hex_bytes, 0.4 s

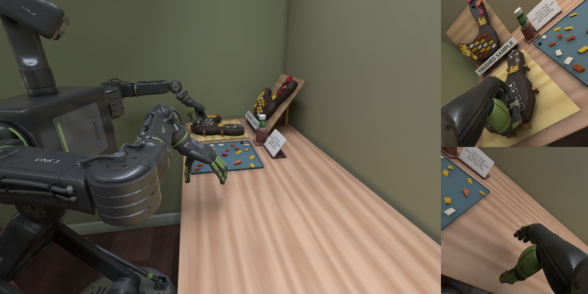R -63 374 607, -1 100 0, 100 1 7, 88, tips 15 -5 124, 21 98 125, 4 98 126, -12 99 122, -28 99 105. L -134 395 1200, -1 100 0, -99 -1 -13, 3, tips 18 -33 106, 18 -58 108, 6 -45 65, -10 -42 58, -22 -41 52. Base. Camera 461, -2 41 91, 100 4 0

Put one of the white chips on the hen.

80080080080080080014E80080080080080080080080080080080080080080080080082088F7DB7E682FFED80080A80E8048087F4800800800800800800800800800800800800
